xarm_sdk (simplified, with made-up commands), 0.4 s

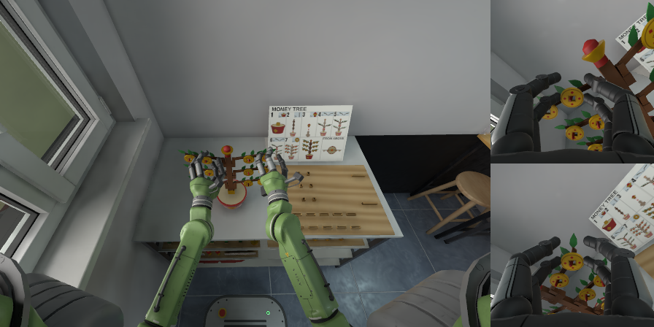R 556 -88 351, 100 6 -2, 2 -64 -76, 34, tips 18 -25 147, 18 25 147, -18 25 146, -18 -26 147. L 550 124 342, 100 -3 6, 2 -73 -69, 34, tips 18 25 147, 18 -25 147, -18 -25 146, -18 26 147. Base. Head 0 52. Camera 106 0 891, 61 0 -79, 0 -100 0
right.set_servo_cartesian([555.8, -87.6, 351.5, -91.3, -40.1, -86.0])
right.set_gripper_position(231)
right.move_thumb(18.3, -25.2, 146.7)
right.move_index(18.4, 25.1, 146.7)
right.move_middle(-18.4, 25.2, 146.3)
right.move_ring(-18.4, -25.8, 147.1)
left.set_servo_cartesian([549.8, 124.3, 342.4, -85.1, -46.6, -95.1])
left.set_gripper_position(230)
left.move_thumb(18.3, 25.0, 146.5)
left.move_index(18.4, -25.1, 146.6)
left.move_middle(-18.4, -25.3, 146.4)
left.move_ring(-18.4, 25.8, 146.6)
base.move(0.0, 0.0, 0.0)
head.move(0.0, 52.1)

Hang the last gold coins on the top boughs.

right.set_servo_cartesian([554.8, -87.5, 351.9, -91.2, -40.1, -86.0])
right.set_gripper_position(263)
right.move_thumb(18.3, -29.2, 146.7)
right.move_index(18.4, 29.1, 146.7)
right.move_middle(-18.4, 17.2, 143.8)
right.move_ring(-18.4, -16.8, 143.6)
left.set_servo_cartesian([549.6, 124.3, 342.6, -85.1, -46.6, -95.1])
left.set_gripper_position(262)
left.move_thumb(18.3, 29.0, 146.5)
left.move_index(18.4, -29.1, 146.5)
left.move_middle(-18.4, -17.5, 144.0)
left.move_ring(-18.4, 15.7, 143.1)
base.move(0.0, -0.2, 0.0)
